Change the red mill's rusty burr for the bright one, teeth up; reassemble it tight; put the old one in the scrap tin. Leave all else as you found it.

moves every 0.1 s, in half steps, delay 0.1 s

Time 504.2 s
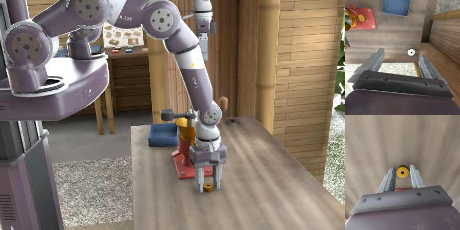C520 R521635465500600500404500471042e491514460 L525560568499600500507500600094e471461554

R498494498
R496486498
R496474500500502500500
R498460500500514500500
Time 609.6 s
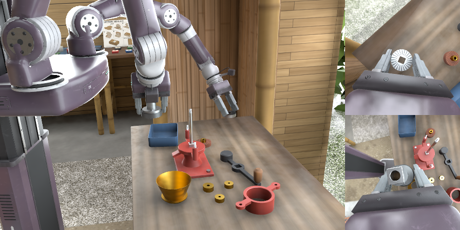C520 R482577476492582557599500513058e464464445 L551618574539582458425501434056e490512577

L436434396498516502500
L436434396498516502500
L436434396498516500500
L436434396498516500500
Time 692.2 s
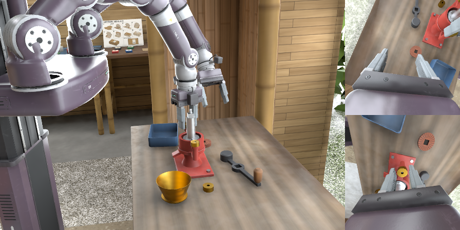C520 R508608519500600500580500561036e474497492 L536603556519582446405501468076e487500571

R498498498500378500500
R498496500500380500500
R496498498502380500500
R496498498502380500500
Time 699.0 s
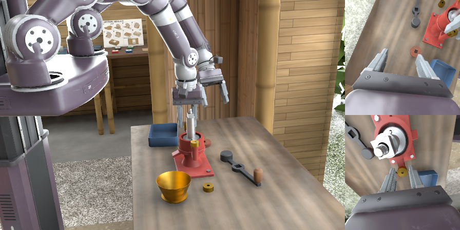C520 R508607519500600500404500473036e474496492 L536603556519582446405501468076e487500571

R500498498500378500500
R498498498502378500500
R498498498502380500500
R498498498502380498500
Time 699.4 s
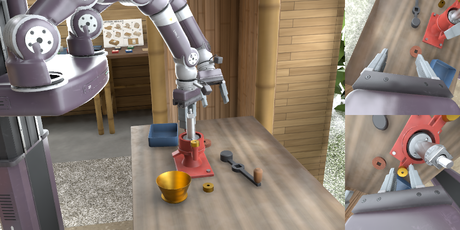C520 R508607519499600500450500413036e474496492 L536603556519582446405501468076e487500571

R498498498500380498500
R498498498500394500477
R498498498500478500500
R498498498500566500500
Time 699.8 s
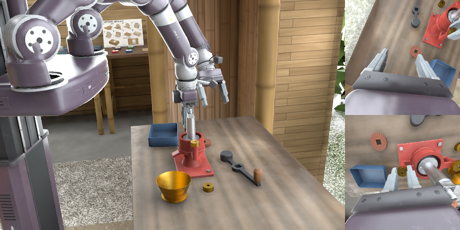C520 R508607519500600500524500403026e474496492 L536603556519582446405501468076e487500571

R498498498500612500500
R498498498500622500500
R498498498500622500500
R498498498500620500500
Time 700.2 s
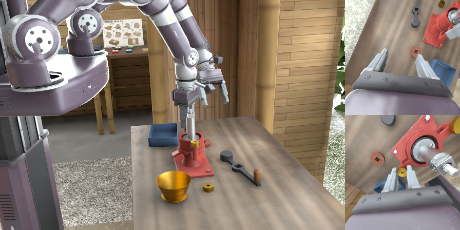C520 R508607519500600500439500421026e474496492 L536603556519582446405501468076e487500571

R498498498500620500500
R498498498498620500500
R498498498498620500500
R498498498500620500500
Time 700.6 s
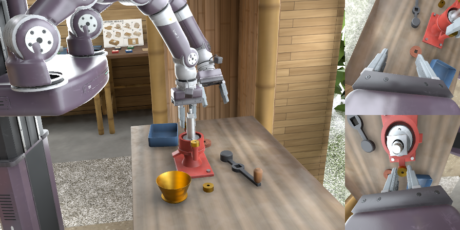C520 R508607519500600500400500496026e474496492 L536603556519582446405501468076e487500571

R498498498500622500500
R498498498500622500500
R498498498500622500500
R498498498500620500500
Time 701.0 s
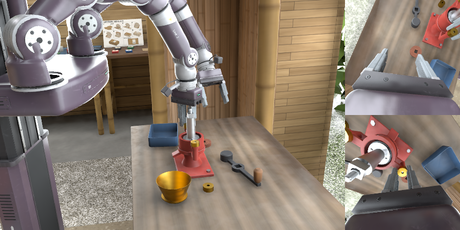C520 R508607519500600500434500575026e474496492 L536603556519582446405501468076e487500571

R498498498500620500500
R498498498500620500500
R498498498500622500500
R498498498500622500500
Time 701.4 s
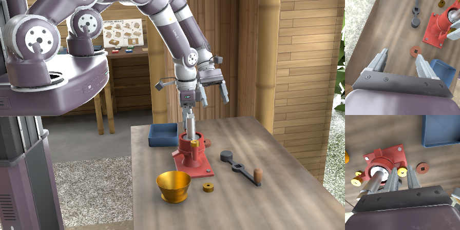C520 R508607519500600500505500600026e474496492 L536603556519582446405501468076e487500571

R498498498500620502500
R498498498500620502500
R498498498500620500500
R498498498498620500500
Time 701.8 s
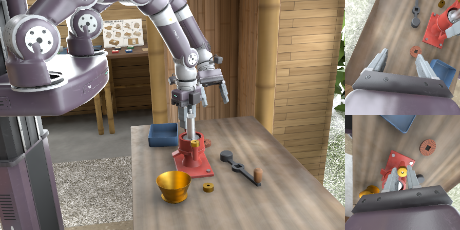C520 R508608519500600501587500550026e474496492 L536603556519582446405501468076e487500571

R498498498498622500500
R498498498498622500500
R498498498500620500500
R498498498500612500500
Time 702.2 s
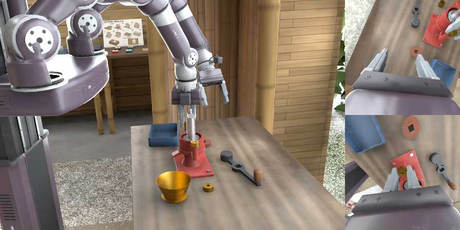C520 R508608519500600500597500475026e474496492 L536603556519582446405501468076e487500571

R498498498500572500500
hold
R498498498500504500500
hold
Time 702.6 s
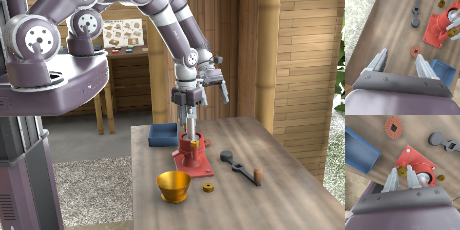C520 R508608519500600500578500437026e474496492 L536603556519582446405501468076e487500571

R498498498500492500510
R498498498500452500500
R498498498500406500500
R498498498500384500500
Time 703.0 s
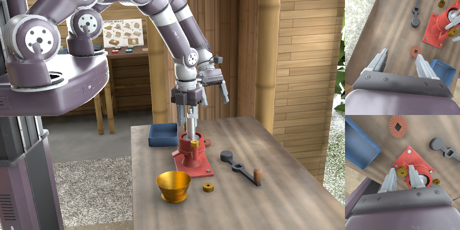C520 R508608519500600500594500467036e474496492 L536603556519582446405501468076e487500571

R498498498502380500500
R498498498502378500500
R498498498500378500500
R498498498500380500500
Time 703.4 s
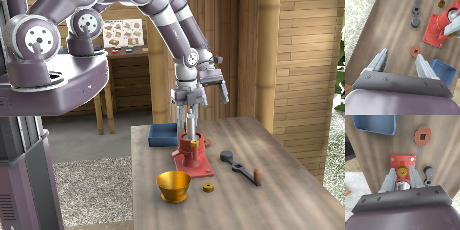C520 R508607519500600500591500542036e474496492 L536603556519582446405501468076e487500571

R498498498500380500500
R496500498500380500500
R496498498500380500500
R498498498502378500500
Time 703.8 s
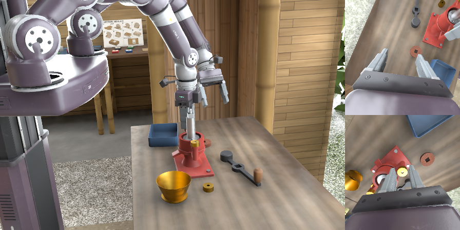C520 R508608519500600500525500597036e474496492 L536603556519582446405501468076e487500571

R498498498502378500500
R498498498500380500500
R498498498500380500500
R498498498500380500500
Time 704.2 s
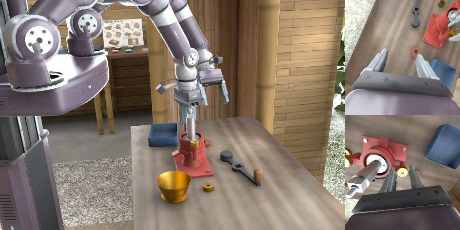C520 R508607519500600500441500581036e474496492 L536603556519582446405501468076e487500571

R498498498500380500500
R498498498502380498500
R498498498502380498500
R498498498500380500500
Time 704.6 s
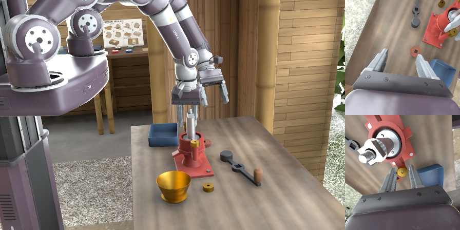C520 R508608519500600500400500495036e474496492 L536603556519582446405501468076e487500571

R498498498500378500500
R498498498500380500500
R498498498500380498500
R498498498502378498500
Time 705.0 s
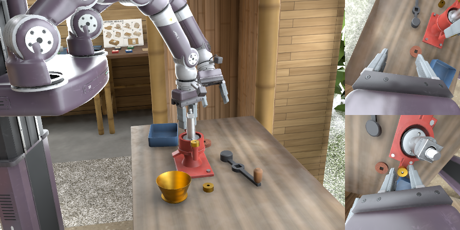C520 R508607519500600500441500419036e474496492 L536603556519582446405501468076e487500571

R498498498502380500500
R498498498500380500500
R498498498500396500477
R498500498500478500500
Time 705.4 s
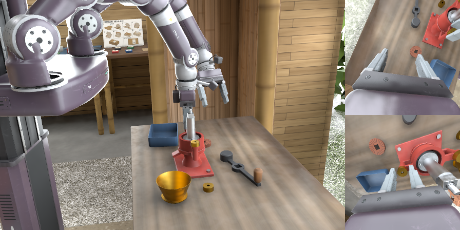C520 R508608519500600500513500401031e474496492 L536603556519582446405501468076e487500571

R498498498500566500500
R498498498500612500500
R498498498500622500500
R498498498500620500500
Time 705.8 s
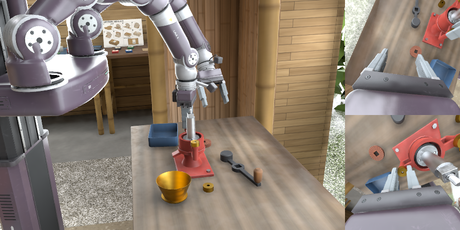C520 R508608519500600500468500405026e474496492 L536603556519582446405501468076e487500571

R498498498500620500500
R498498498500620500500
R498498498498622500500
R498498498498622500500
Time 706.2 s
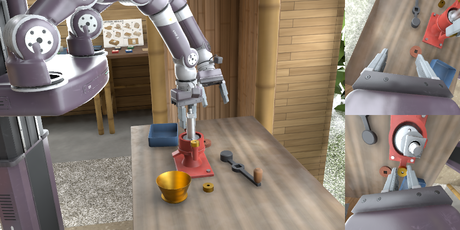C520 R508608519500600500407500464026e474496492 L536603556519582446405501468076e487500571

R498498498500620500500
R498498498500620500500
R498498498500622500500
R498498498500622500500
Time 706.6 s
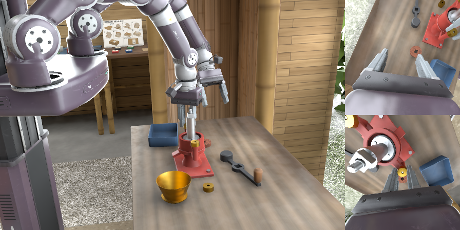C520 R508608519500600500413500550026e474496492 L536603556519582446405501468076e487500571

R498498498500620500500
R498498498500620500500
R498498498500622500500
R498498498500622500500
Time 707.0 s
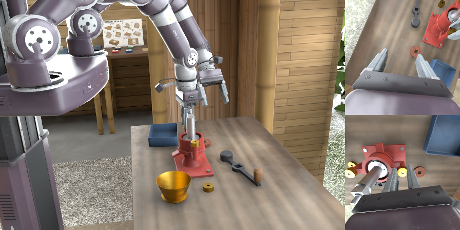C520 R508608519500600500483500599026e474496492 L536603556519582446405501468076e487500571

R498498498500620500500
R498498498500620500500
R498498498500622500500
R498498498500622500500
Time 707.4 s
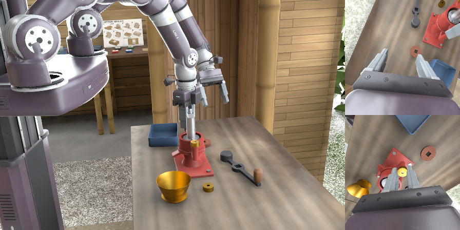C520 R508608519500600500574500568026e474496492 L536603556519582446405501468076e487500571

R498498498500620502500
R498498498500620502500
R498498498500620500500
R498498496498620500500
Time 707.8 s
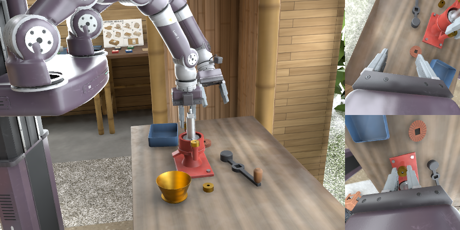C520 R508608519500600500600500497026e474496492 L536603556519582446405501468076e487500571

R498498496500614502500
R498498498500572500500
R498498498500526500500
hold
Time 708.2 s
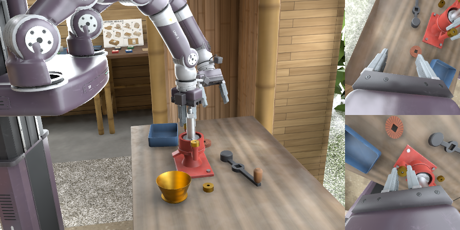C520 R508608519500600500578500437026e474496492 L536603556519582446405501468076e487500571

hold
R498498498500454500510
R498498498500408500500
R498498498500390500500
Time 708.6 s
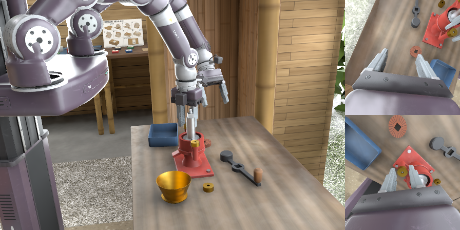C520 R508608519500600500590500456036e474496492 L536603556519582446405501468076e487500571

R498498498500388500500
R498498498500386500500
R496500498502386500500
R496500498502388500500
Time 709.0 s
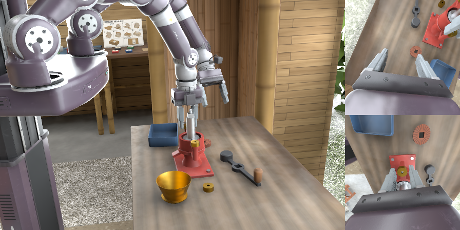C520 R508608519500600500589500545036e474497492 L536603556519582446405501468076e487500571

R498498498500388500500
R500496498500388500500
R498498498500388500500
R498498498500388500500
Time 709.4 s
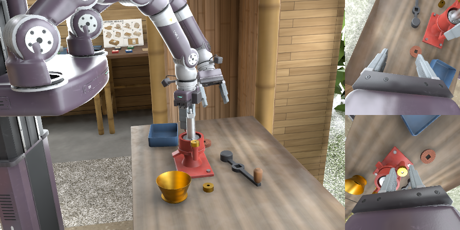C520 R508608519500600500528500596036e474497492 L536603556519582446405501468076e487500571

R498498498500386500500
R498498498502386500500
R496500498502388500500
R498498498500388500500
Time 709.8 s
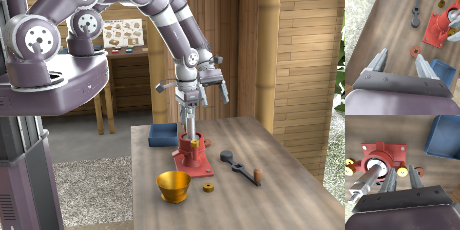C520 R508608519500600500448499585036e474497492 L536603556519582446405501468076e487500571

R498498498500388498500
R498498498500388500500
R498498498500386500500
R498498498502386500500
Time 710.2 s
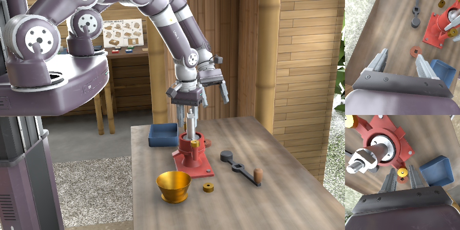C520 R508608519500600500405500530036e474497492 L536603556519582446405501468076e487500571

R498498498502388500500
R498498498500388498500
R498498498500386498500
R498498498500386500500
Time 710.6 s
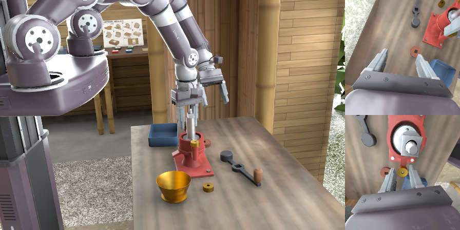C520 R508608519500600500419500441036e474497492 L536603556519582446405501468076e487500571

R498498498500402500477
R498498498500480500500
R498498498500564500500
R498498498500606500500
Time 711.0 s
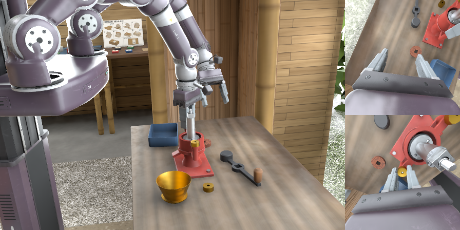C520 R508608519500600500431500427026e474497492 L536603556519582446405501468076e487500571

R498498498500614500500
R498498498500614500500
R498498498500614500500
R498498498500614500500
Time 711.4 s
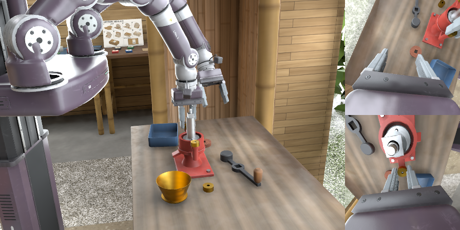C520 R508608519500600500400500502026e474497492 L536603556519582446405501468076e487500571

R498498498500614500500
R498498498498614500500
R498498498498614500500
R498498498500614500500
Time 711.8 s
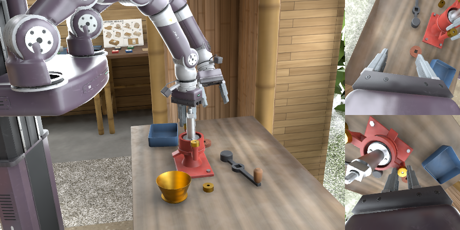C520 R508608519500600500427500568026e474497492 L536603556519582446405501468076e487500571

R500498498500612500500
R500498498500614500500
R500498498500612500500
R500498498498598500500
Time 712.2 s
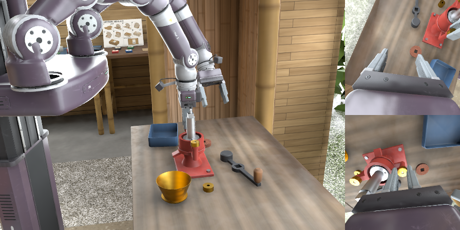C520 R508608519500600501511499599026e474497492 L536603556519582446405501468076e487500571

R500498498498584500500
R500498498498572500500
R498498498500562500500
R496498498500552498500
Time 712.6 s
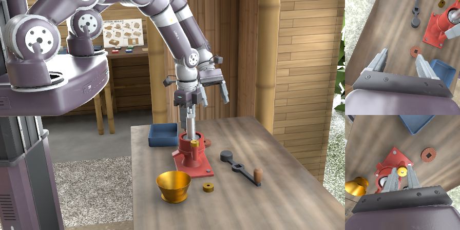C520 R509608519499600500556501583026e474497492 L536603556519582446405501468076e487500571

R496498498500540498500
R496498498500522500500
hold
R498498498
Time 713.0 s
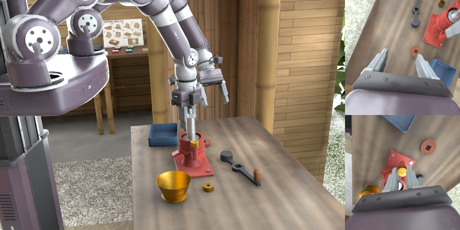C520 R508608519500600500574500568024e474497492 L536603557519582446405501468076e487500571

R498498498500502500500
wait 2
R498498498500526500500
R498498498500548500500
R498498498500554500500
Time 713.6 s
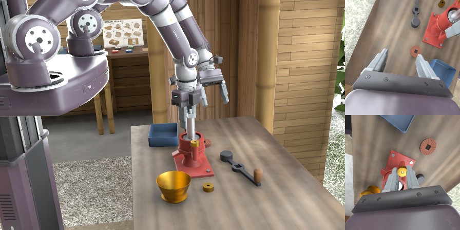C520 R508608519500600500581500559024e474497492 L536603556519582446405501468076e487500571

R498498498500550500500
R498498498500534500500
hold
hold
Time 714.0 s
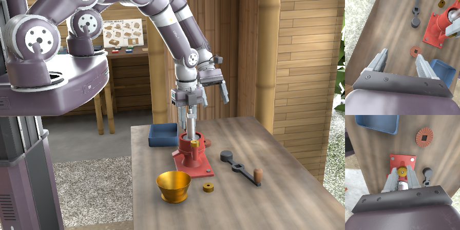C520 R508608519500600500593500536026e474497492 L536603556519582446405501468076e487500571

R498498498500504500512
hold
hold
hold
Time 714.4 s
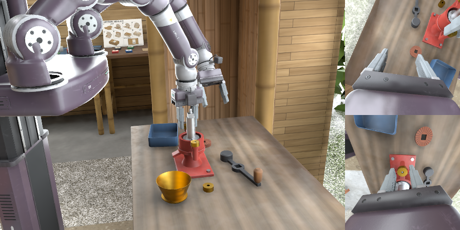C520 R508608519500600500594500534038e474497492 L536603556519582446405501468076e487500571

R498496498
R498486498
R498472498502498500500
R498446500504492498500
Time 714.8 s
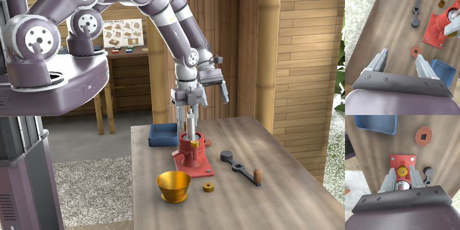C520 R508607519500600500594500534038e474496492 L536603556519582446405501468076e487500571

R498420500506486496500
R498396492508480496500
R494388480508476496500
R488414450510474494500
